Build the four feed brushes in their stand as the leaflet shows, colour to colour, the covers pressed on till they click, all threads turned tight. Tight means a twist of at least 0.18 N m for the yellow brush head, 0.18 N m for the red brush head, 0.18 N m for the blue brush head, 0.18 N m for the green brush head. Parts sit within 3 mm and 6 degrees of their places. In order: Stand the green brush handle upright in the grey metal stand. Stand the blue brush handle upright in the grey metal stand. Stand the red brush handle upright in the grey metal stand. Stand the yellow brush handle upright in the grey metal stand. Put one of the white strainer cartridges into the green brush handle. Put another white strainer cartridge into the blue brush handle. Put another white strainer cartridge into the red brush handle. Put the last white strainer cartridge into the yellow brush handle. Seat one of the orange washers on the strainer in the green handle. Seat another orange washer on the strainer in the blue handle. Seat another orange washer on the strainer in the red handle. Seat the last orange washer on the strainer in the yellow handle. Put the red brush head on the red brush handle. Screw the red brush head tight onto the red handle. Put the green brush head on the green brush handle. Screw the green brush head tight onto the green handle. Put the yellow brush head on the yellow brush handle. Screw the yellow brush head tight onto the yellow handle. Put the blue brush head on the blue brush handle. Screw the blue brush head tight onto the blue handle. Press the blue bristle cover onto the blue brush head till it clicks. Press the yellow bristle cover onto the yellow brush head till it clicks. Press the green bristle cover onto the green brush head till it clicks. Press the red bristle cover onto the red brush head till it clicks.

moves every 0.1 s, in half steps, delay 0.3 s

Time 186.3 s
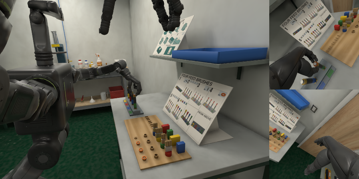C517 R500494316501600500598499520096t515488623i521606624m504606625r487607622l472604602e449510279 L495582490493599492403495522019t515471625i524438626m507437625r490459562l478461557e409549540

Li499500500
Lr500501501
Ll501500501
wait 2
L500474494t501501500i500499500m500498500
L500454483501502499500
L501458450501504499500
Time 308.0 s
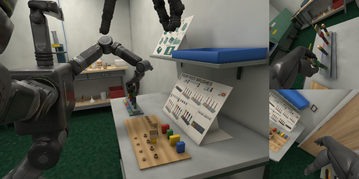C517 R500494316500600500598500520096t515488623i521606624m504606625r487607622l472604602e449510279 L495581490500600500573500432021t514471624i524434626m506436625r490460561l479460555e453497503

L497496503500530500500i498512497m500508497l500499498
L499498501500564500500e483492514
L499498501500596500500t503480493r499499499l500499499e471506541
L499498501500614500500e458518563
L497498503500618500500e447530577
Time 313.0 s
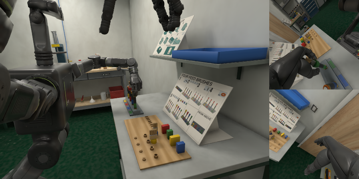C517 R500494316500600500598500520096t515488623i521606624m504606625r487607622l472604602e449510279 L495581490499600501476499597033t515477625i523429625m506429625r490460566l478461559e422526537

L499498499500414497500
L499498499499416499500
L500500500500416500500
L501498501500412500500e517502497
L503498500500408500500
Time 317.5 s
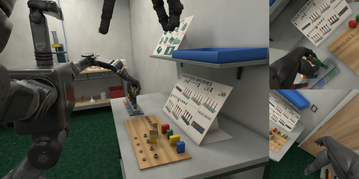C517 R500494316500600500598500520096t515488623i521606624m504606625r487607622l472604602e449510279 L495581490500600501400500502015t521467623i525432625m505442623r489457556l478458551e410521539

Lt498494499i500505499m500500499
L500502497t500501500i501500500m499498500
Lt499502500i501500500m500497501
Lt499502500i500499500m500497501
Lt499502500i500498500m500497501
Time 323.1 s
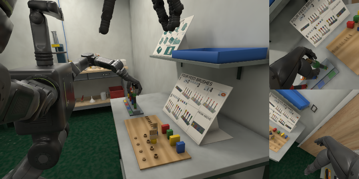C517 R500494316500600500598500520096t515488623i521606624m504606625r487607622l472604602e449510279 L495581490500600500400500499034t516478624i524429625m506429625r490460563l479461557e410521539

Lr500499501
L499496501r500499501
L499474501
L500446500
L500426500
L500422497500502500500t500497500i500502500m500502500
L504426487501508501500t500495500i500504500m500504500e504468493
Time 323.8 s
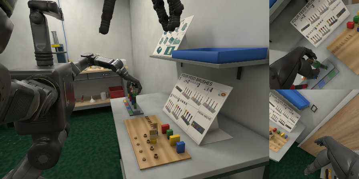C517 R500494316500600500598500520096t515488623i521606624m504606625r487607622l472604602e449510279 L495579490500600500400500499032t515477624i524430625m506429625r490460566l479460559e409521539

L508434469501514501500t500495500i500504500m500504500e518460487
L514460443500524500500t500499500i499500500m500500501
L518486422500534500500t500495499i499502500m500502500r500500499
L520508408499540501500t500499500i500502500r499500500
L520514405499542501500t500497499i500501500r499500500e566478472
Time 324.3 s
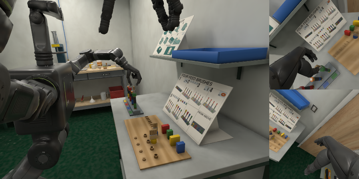C517 R500494316500600500598500520096t515488623i521606624m504606625r487607622l472604602e449510279 L496561486500600500400500505024t515472624i524434625m506433625r490460566l479460559e410515538

L519518406500542500500t501492498i500504499m500504498r500500498l500500498e566482470
L519518406499542499500t500501500i500501500m500501500r501500500l500501500e568484465
L519520406499542499500
L520520408499542499500
L520520408499542499500
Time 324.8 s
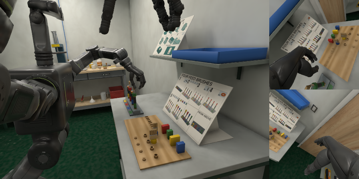C517 R500494316500600500598500520096t515488623i521606624m504606625r487607622l472604602e449510279 L501563464499600501408499538015t516466623i523436625m506436624r490460565l478460558e424509532

L519520406497542500500i500499500
L519520409497540500500e572510447
L519520406499542499500e573512440
L520518408499542499500e570520440
L517518408499542499500e569532438
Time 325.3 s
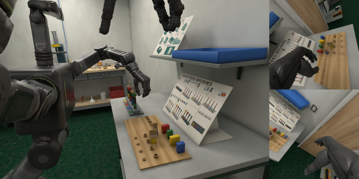C517 R500494316500600500598500520096t515488623i521606624m504606625r487607622l472604602e449510279 L506569441499600500427499568020t515471624i523435625m506435625r491460566l478461559e442509522

L517520408500542500500e567534431
L517520408500542500500e563538427
L519522409499540499500e560544422
L517528414499538499500e554546419
L512550431499532499500e542554434
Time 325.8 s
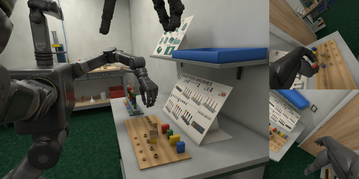C517 R500494316500600500598500520096t515488623i521606624m504606625r487607622l472604602e449510279 L511574417499600501455499589021t515471624i523435625m506435625r491460566l478461559e460515507

L508570455499522499500e528556454
L503578480e517552474
L499566496e507536490
L497540503
hold
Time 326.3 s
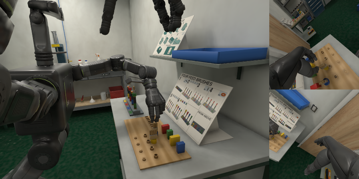C517 R500494316500600500598500520096t515488623i521606624m504606625r487607622l472604602e449510279 L515586400499600500480500598021t515471624i523435625m506435625r491460566l478461559e471527490

L499500501
L497498500500500500500
hold
L499508501
L497530503
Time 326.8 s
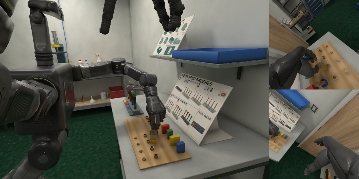C517 R500494316500600500598500520096t515488623i521606624m504606625r487607622l472604602e449510279 L515593400500600500480500598021t515471624i523435625m506435625r491460566l478461559e472532489

L497550503
L499558501
L499550501t500496500i500504500m500505500e503524491
L499536501
L499518501i500504500m500505500
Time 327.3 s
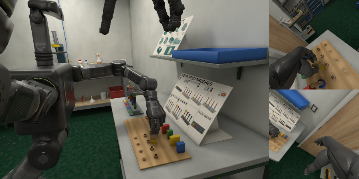C517 R500494316500600500598500520096t515488623i521606624m504606625r487607622l472604602e449510279 L515600400500600500480500598021t515471624i523435625m506435625r491460566l478461559e473535489

L499506501t500497500i500505500m500505500
Lt500497500m500505500
Lt500497500i500505500m500505500
Lt500501500i500502500m500501500
Lt500495498i500502499m500502498
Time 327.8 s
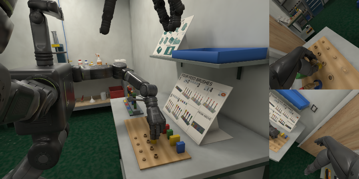C517 R500494316500600500598500520096t515488623i521606624m504606625r487607622l472604602e449510279 L515607400500600500480500598010t515466624i523441625m506442625r491460566l478461559e473539488

Lt501488496i499504498m500504497r499500497l501499498
Lt501485495i499505498m500506497
Li499506498r500500497l501499497
L496496501t501487496m499507497r500500497
Ll500500498
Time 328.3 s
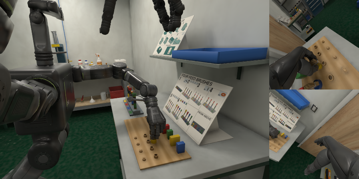C517 R500494316500600500598500520096t515488623i521606624m504606625r487607622l472604602e449510279 L515607400500600500480500598007t515465624i524443625m507444625r490460564l479461558e473539488

Lr500500497l500500498
hold
Lr500499497l500499498
hold
L499492501r500499498l500499498
L499472501
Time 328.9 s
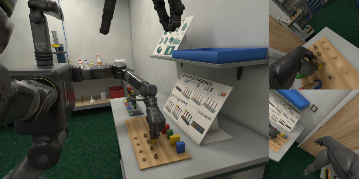C517 R500494316500600500598500520096t515488623i521606624m504606625r487607622l472604602e449510279 L515607400500600500480500598006t515465624i524443625m506444625r490460559l479460554e473539488

L499448501
L499434501r500499499l500499499
L497430503500498500500
L496430507500496500500e494456509
L495430517500492500500e492452514
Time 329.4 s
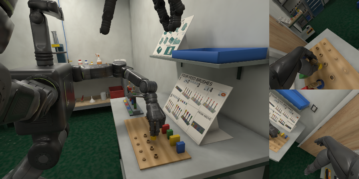C517 R500494316500600500598500520096t515488623i521606624m504606625r487607622l472604602e449510279 L515600400500600500480500598006t515465624i524443625m506444625r490459557l478459552e473537488

L491438541500484500500e478450540
L485444564500472500500e465444558
L481452582500464500500e454444570
L480458592500460500500e446444573
L480462595499458501500
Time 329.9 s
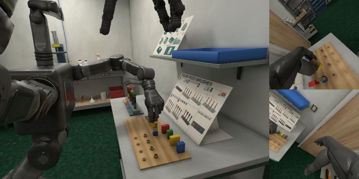C517 R500494316500600500598500520096t515488623i521606624m504606625r487607622l472604602e449510279 L514585405500600500473500596006t515465624i524443625m506444625r490458556l478458551e470526493

L478462594500458500500
L478460594501458501500
L478460594501458501500e429462559
L481462594501458501500e428468553
L480462595500458500500e426470547
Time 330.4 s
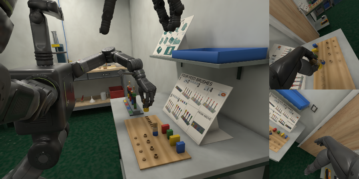C517 R500494316500600500598500520096t515488623i521606624m504606625r487607622l472604602e449510279 L509575427500600500442500581006t515465624i524443625m506444625r490458556l478458551e456514511

L478462594501458501500e427482546
L478462594501458501500e427488543
L481462594501458501500e428492539
L481462594500458500500
L480464595500458500500
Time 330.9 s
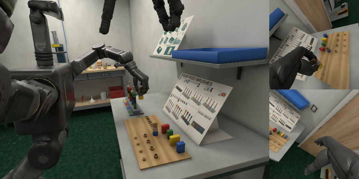C517 R500494316500600500598500520096t515488623i521606624m504606625r487607622l472604602e449510279 L504566449500600500417500555006t515465624i524443625m506444625r490458556l478458551e438507524

L480466595501458501500
L481470596501458501500
L481476596501458501500e439510522
L480484598501458501500
L480488598501458501500
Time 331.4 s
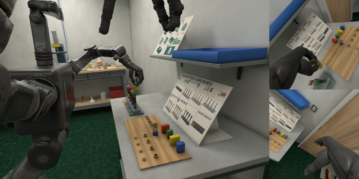C517 R500494316500600500598500520096t515488623i521606624m504606625r487607622l472604602e449510279 L499557472500600499403500523006t515465624i524443625m506444625r490458556l478458551e420508533

L478494599503458500500
L480496601503458500500
L480500601501458501500
L480498601500458500500t501488496i498507497m500506497r499499499
L480498601500458500500e462524507
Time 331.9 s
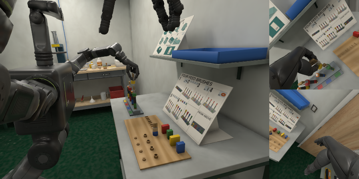C517 R500494316500600500598500520096t515488623i521606624m504606625r487607622l472604602e449510279 L494554496500600500401500487006t515465624i524443625m506444625r490458556l478458551e406513538

L480498601503458500500
L480500601501458501500
L480500601501458501500
L481498599501458501500
L481502596501458501500
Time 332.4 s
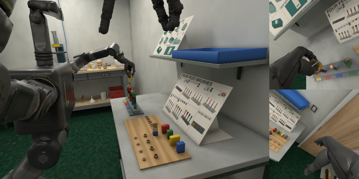C517 R500494316500600500598500520096t515488623i521606624m504606625r487607622l472604602e449510279 L489554520500600500412500453006t515465624i523443625m507444625r490457556l478458551e396520540

L481516591500462500500
L483534581501466499500
L491550552503478500500
L496556524
L500540503501498501500
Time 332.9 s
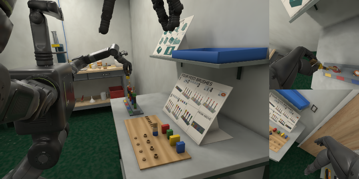C517 R500494316500600500598500520096t515488623i521606624m504606625r487607622l472604602e449510279 L484556543500600499432499426006t515465624i523443625m507444625r490457556l478458551e392526541

hold
L501500499
hold
hold
hold
